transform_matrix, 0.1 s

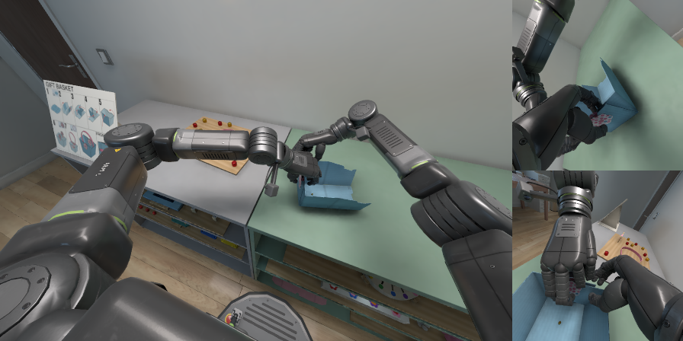R 532 45 97, -32 15 -94, -7 98 19, 22, tips 15 28 124, 24 65 126, 6 65 126, -10 40 66, -21 39 60. L 481 30 79, 35 -3 -94, -28 95 -13, 29, tips 14 -24 124, 24 -68 125, 7 -68 125, -10 -41 60, -22 -40 55. Base. Head 22 44. Camera 95 31 509, 63 27 -73, 37 -93 -2
right matrix: -0.945 -0.071 -0.319 0.532 -0.126 0.980 0.154 0.045 0.301 0.186 -0.935 0.097; gripper: 0.022; thumb: 0.015 0.028 0.124; index: 0.024 0.065 0.126; middle: 0.006 0.065 0.126; ring: -0.010 0.040 0.066; little: -0.021 0.039 0.060
left matrix: -0.895 -0.275 0.350 0.481 -0.303 0.953 -0.025 0.030 -0.327 -0.129 -0.936 0.079; gripper: 0.029; thumb: 0.014 -0.024 0.124; index: 0.024 -0.068 0.125; middle: 0.007 -0.068 0.125; ring: -0.010 -0.041 0.060; little: -0.022 -0.040 0.055
base: 0.000 0.000 0.000
head: 0.378 0.764

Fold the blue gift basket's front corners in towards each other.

right thumb: 0.015 0.029 0.124; middle: 0.006 0.065 0.125
left matrix: -0.895 -0.275 0.351 0.481 -0.303 0.953 -0.025 0.030 -0.327 -0.129 -0.936 0.079; gripper: 0.028; thumb: 0.015 -0.025 0.124; ring: -0.010 -0.041 0.065; little: -0.021 -0.040 0.058
